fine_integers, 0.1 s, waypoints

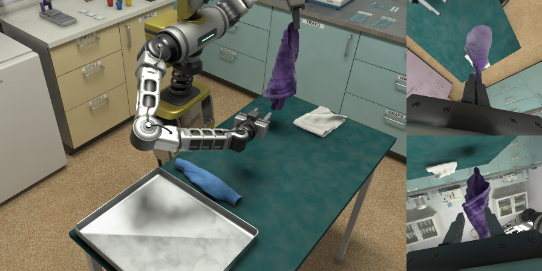R 380 -40 191, -11 99 -13, -99 -11 0, 41. L 375 160 451, 17 12 -98, -56 83 1, 2. Base. Camera 881 -1111 1003, -45 64 -62, 81 58 1
37987,-4046,19113,-13928,12455,12162,4095,37457,15976,45141,-8569,28132,981,200,0,0,0

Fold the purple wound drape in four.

38794,-2839,19693,-14363,11991,12733,4095,37398,15993,45131,-3864,29080,492,297,43,2,-1
